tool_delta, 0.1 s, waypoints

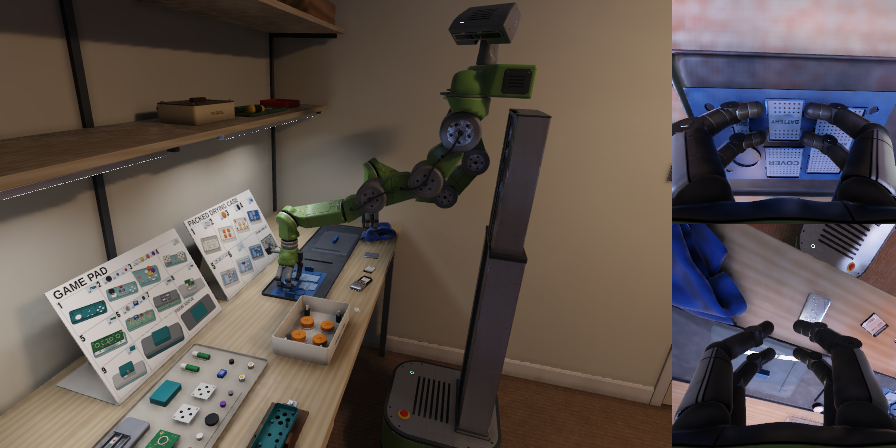R 165 616 1614, 0 100 0, 11 0 -99, 21, tips 18 -18 147, 18 18 147, -18 18 147, -18 -18 147. L -145 726 1286, 0 100 1, 27 -1 96, 39, tips 18 27 130, 18 -28 130, -18 -28 130, -18 28 130. Base. Camera 730, 1 35 94, 100 -3 0

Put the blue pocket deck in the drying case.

R500500500500500501501t500500500i500500500m500500500r500500500 L499500504500500500490t500496501i500505500m500505500r500495500 B500500500
